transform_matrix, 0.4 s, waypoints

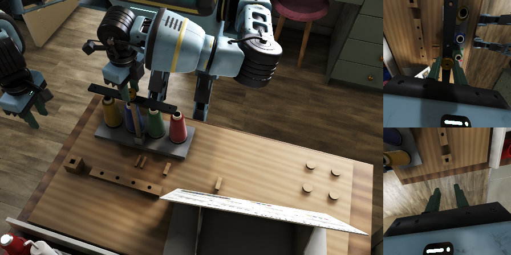R 573 -181 233, 0 0 -100, 100 3 0, 33. L 444 24 262, -1 -1 -100, -98 20 0, 28. Base. Camera 985 360 966, -56 -17 -81, -30 95 0
right matrix: -0.026 1.000 0.000 0.573 1.000 0.026 0.003 -0.181 0.003 0.000 -1.000 0.233; gripper: 0.033
left matrix: -0.196 -0.980 -0.007 0.444 -0.980 0.197 -0.010 0.024 0.011 0.005 -1.000 0.262; gripper: 0.028
base: 0.000 0.000 0.000

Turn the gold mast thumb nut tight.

right matrix: -0.024 1.000 -0.001 0.573 1.000 0.024 0.004 -0.180 0.004 -0.001 -1.000 0.233
left matrix: -0.876 -0.482 -0.002 0.444 -0.482 0.876 -0.011 0.024 0.007 -0.008 -1.000 0.260; gripper: 0.000
